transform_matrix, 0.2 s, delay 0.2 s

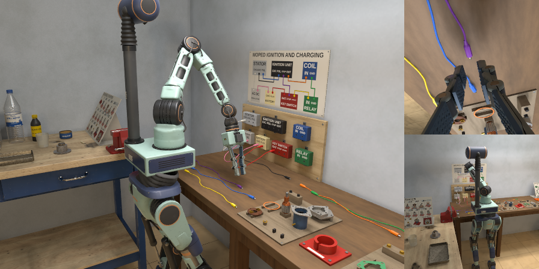R 322 -123 82, -1 -35 -94, 100 -4 0, 21. Base. Camera -521 -1186 599, 50 83 -25, 86 -52 0
matrix: 0.035 0.999 -0.012 0.322 0.936 -0.037 -0.350 -0.123 -0.350 0.001 -0.937 0.082; gripper: 0.021
base: 0.000 0.000 0.000

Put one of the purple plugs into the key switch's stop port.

matrix: 0.051 0.999 -0.018 0.322 0.935 -0.054 -0.350 -0.122 -0.350 0.001 -0.937 0.030
